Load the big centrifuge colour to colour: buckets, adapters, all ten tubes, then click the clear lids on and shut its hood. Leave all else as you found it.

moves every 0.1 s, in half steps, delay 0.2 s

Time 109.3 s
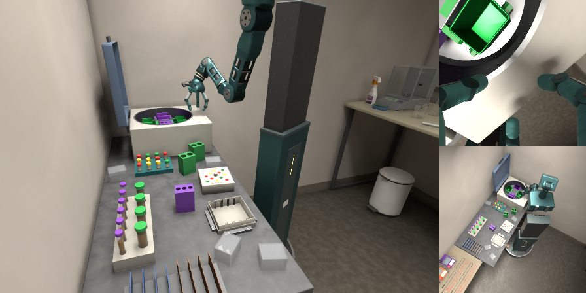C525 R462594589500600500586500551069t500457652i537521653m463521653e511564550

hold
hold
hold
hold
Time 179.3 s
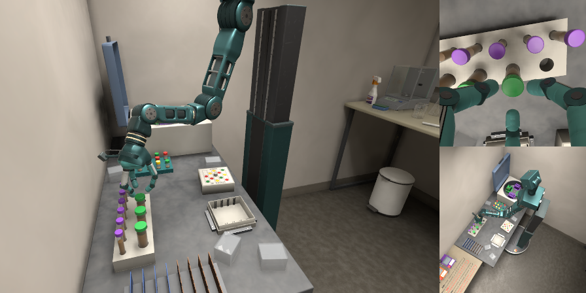C525 R432615411499600500536501593040t500471653i524514652m476514652e486562474

R499528498
R500520500t500503500i498499500m502499500
R500510500t500505500i496498500m504498500
R500504500t500505500m504498500
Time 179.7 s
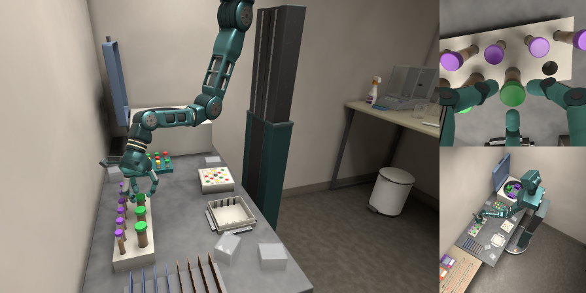C525 R432620411500600500536500593040t500471653i524514652m476514652e486562474

Rt500505500i496498500m504498500
Rt500505500i496498500m504498500
Rt500501500i499500500m501499500
Rt500504498i495497498m505497498
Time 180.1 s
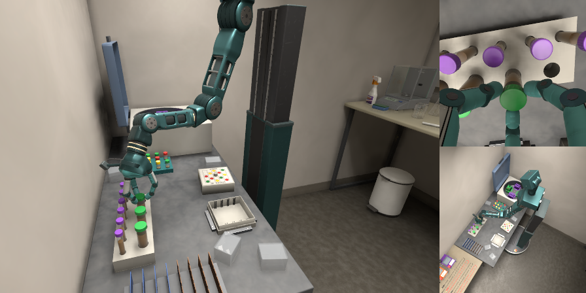C525 R432622411499600500536501593030t500478653i521512653m479512653e486562474

Rt500507496i491495495m510495495
R500498500t500509495i489494494m512493494
R500488500t500508497m511494495
R500474500t500508497i490494496
R500454500
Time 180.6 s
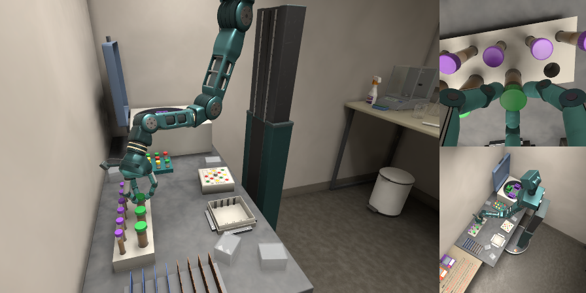C525 R432622411499600500536501593028t500479652i520511652m480511652e486562474

R499438503
R498426507
R498424516501502497500
R494430539501504497500
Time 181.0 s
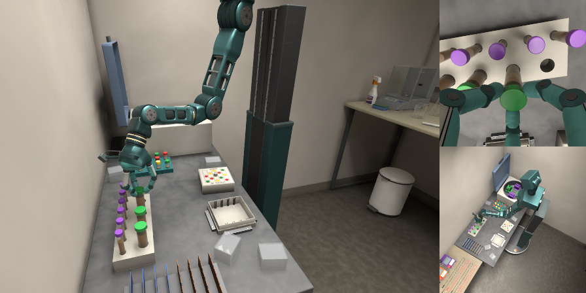C525 R432613411499600499536501593028t500479652i520511652m480511652e486562474

R491438564500506500500
R487446591500510500500
R483450610502512499500
R482456623502512499500
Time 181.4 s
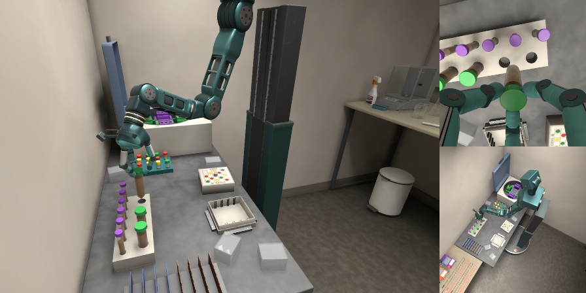C525 R431599418500600499539501592028t500479652i520511652m480511652e485563476

R483460627502512499500
R482464628502512499500
R482466628501514497500
R480466628502514499500
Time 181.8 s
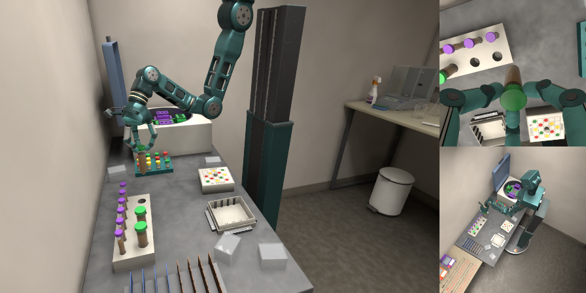C525 R427588446499600499548501588028t500479652i520511652m480511652e486565487

R480466628502514499500
R478468629502512499500
R478468629502512499500
R476470630501514502500
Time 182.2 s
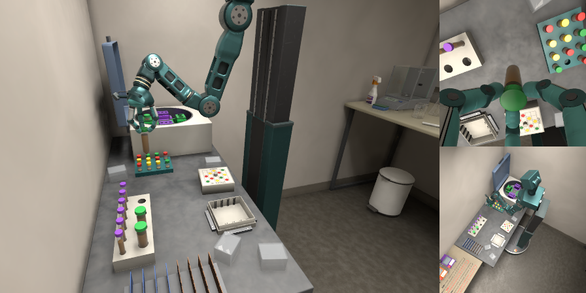C525 R423581472500600499556501583028t500479652i520511652m480511652e483565495

R476474630501516504500
R472478629500516504500
R469480628500514506500
R464482628500512506500
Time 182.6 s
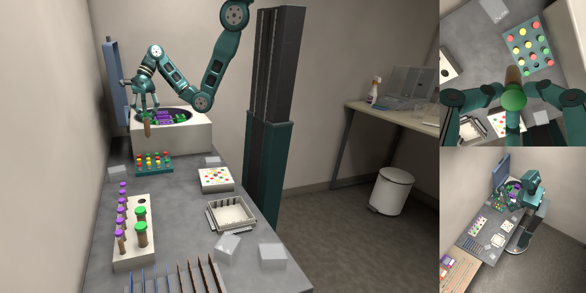C525 R419576495498600499563502578028t500479652i520511652m480511652e479563502

R459482626500510504500
R455484625
R455484625502504499500
R457484626503500497500
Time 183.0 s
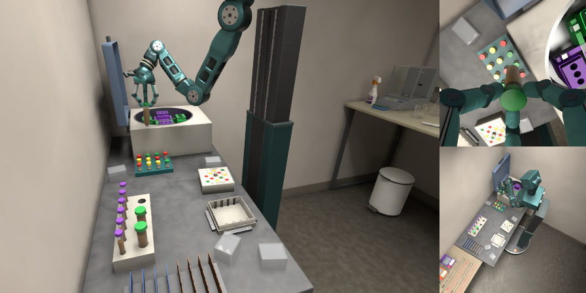C525 R411572522494600498569505572028t500479652i520511652m480511652e472558515

R461484625502496495500
R465486624502494495500
R468490620502494495500
R471502602503494497500
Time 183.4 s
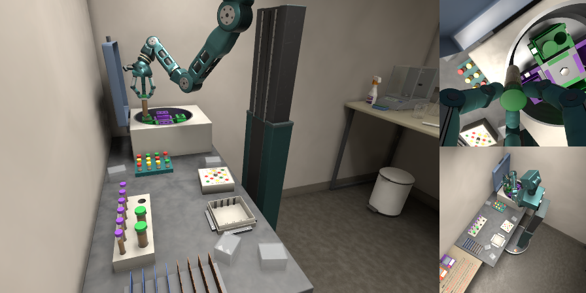C525 R402569548497600498570503572028t500479652i520511652m480511652e462547530

R474514581
R482528552
R488536530503498501500
R494538513
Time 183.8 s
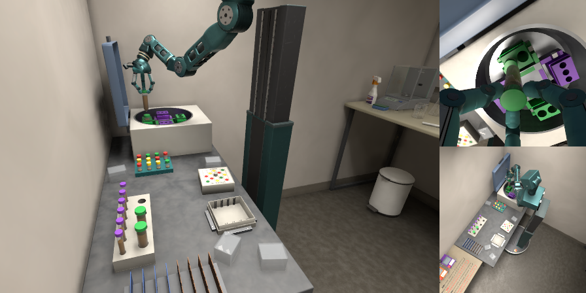C525 R396569570500600499567501574028t500479652i520511652m480511652e456532543

R498530505
hold
R499506498
hold
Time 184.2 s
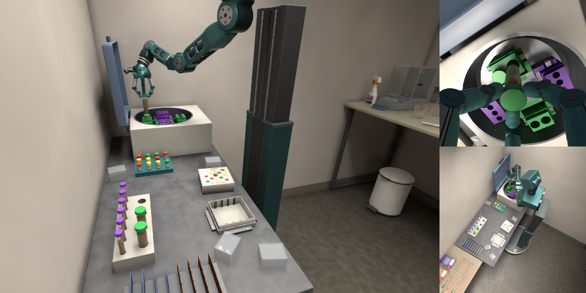C525 R394576574500600500566500575028t500479652i520511652m480511652e455530545

hold
R499504498499500498500
R497510499501500497500
R498516501
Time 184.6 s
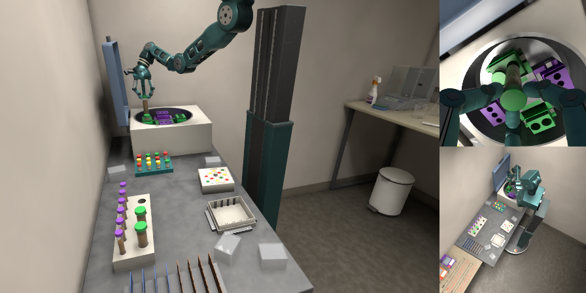C525 R394577574500600500566500575028t500479652i520511652m480511652e455530545

R500520500
R500524500
R500528500
R500532500
